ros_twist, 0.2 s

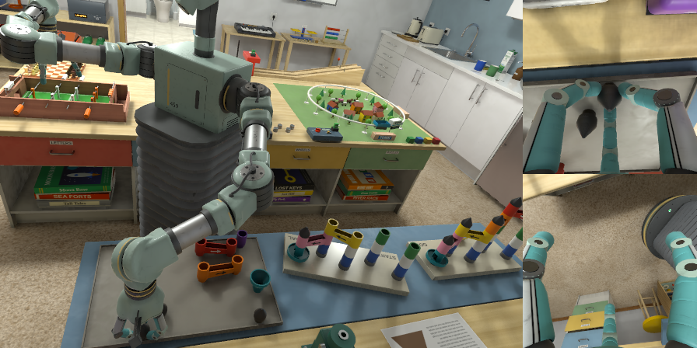R 164 -588 248, 0 0 -100, 0 100 0, 142, tips 0 -82 147, 71 41 147, -71 41 147. L 610 334 33, 0 0 -100, 94 -34 0, 26, tips 0 20 145, 18 -10 145, -19 -10 145. Base. Camera 906 669 777, -76 -33 -55, -50 85 17

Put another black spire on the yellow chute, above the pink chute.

right_twist: {linear: {x: 0.000, y: 0.000, z: 0.000}, angular: {x: 0.00, y: 0.00, z: 0.00}}
right_gripper: {position: 0.142}
right_thumb: {thumb_x: 0.000, thumb_y: 0.000, thumb_z: 0.000}
right_index: {index_x: 0.000, index_y: 0.000, index_z: 0.000}
right_middle: {middle_x: 0.000, middle_y: 0.000, middle_z: 0.000}
left_twist: {linear: {x: -0.004, y: 0.003, z: 0.030}, angular: {x: 0.00, y: 0.00, z: 0.00}}
left_gripper: {position: 0.010}
left_thumb: {thumb_x: 0.000, thumb_y: -0.021, thumb_z: -0.013}
left_index: {index_x: -0.027, index_y: 0.012, index_z: -0.018}
left_middle: {middle_x: 0.027, middle_y: 0.015, middle_z: -0.019}
cmd_vel: {linear: {x: 0.000, y: 0.000}, angular: {z: 0.00}}
